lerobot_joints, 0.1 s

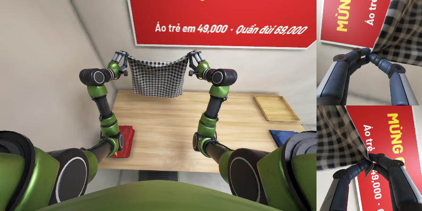R joints 9 20 130 29 -93 -17, 660 -175 1373, 89 42 18, -17 -7 98, 0, tips 0 -4 141, 12 3 144, -12 5 143. L joints 9 20 130 29 -94 -17, 661 188 1369, 89 -41 17, 15 -8 -99, 0, tips 0 4 141, 12 -6 144, -12 -5 144. Torso joints 727. Base. Head 0 57. Camera 107 8 1719, 54 0 -84, 0 -100 0
{"right_j1.pos": 9.2, "right_j2.pos": 19.6, "right_j3.pos": 129.6, "right_j4.pos": 29.3, "right_j5.pos": -92.9, "right_j6.pos": -17.4, "right_grip.pos": 0, "right_thumb_x.pos": 0.0, "right_thumb_y.pos": -3.7, "right_thumb_z.pos": 140.9, "right_index_x.pos": 11.5, "right_index_y.pos": 3.5, "right_index_z.pos": 143.6, "right_middle_x.pos": -11.5, "right_middle_y.pos": 4.7, "right_middle_z.pos": 143.2, "left_j1.pos": 9.2, "left_j2.pos": 19.7, "left_j3.pos": 129.5, "left_j4.pos": 29.2, "left_j5.pos": -93.7, "left_j6.pos": -16.5, "left_grip.pos": 0, "left_thumb_x.pos": 0.0, "left_thumb_y.pos": 3.8, "left_thumb_z.pos": 141.0, "left_index_x.pos": 11.5, "left_index_y.pos": -5.7, "left_index_z.pos": 143.8, "left_middle_x.pos": -11.5, "left_middle_y.pos": -5.3, "left_middle_z.pos": 143.7, "t1.pos": 727.1, "forward.pos": 0.0, "left.pos": 0.0, "turn_left.pos": 0.0, "pan.pos": 0.0, "tilt.pos": 57.3}

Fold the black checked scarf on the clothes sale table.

{"right_j1.pos": 9.5, "right_j2.pos": 19.5, "right_j3.pos": 129.7, "right_j4.pos": 29.6, "right_j5.pos": -92.9, "right_j6.pos": -17.5, "right_grip.pos": 0, "right_thumb_x.pos": 0.0, "right_thumb_y.pos": 15.7, "right_thumb_z.pos": 128.3, "right_index_x.pos": 11.5, "right_index_y.pos": -12.1, "right_index_z.pos": 134.6, "right_middle_x.pos": -11.5, "right_middle_y.pos": -11.5, "right_middle_z.pos": 135.2, "left_j1.pos": 8.9, "left_j2.pos": 19.6, "left_j3.pos": 129.8, "left_j4.pos": 29.0, "left_j5.pos": -93.8, "left_j6.pos": -16.4, "left_grip.pos": 0, "left_thumb_x.pos": 0.0, "left_thumb_y.pos": -17.2, "left_thumb_z.pos": 128.0, "left_index_x.pos": 11.5, "left_index_y.pos": 12.2, "left_index_z.pos": 134.5, "left_middle_x.pos": -11.5, "left_middle_y.pos": 11.4, "left_middle_z.pos": 135.3, "t1.pos": 727.1, "forward.pos": -11.7, "left.pos": -28.7, "turn_left.pos": 0.0, "pan.pos": 0.0, "tilt.pos": 57.3}
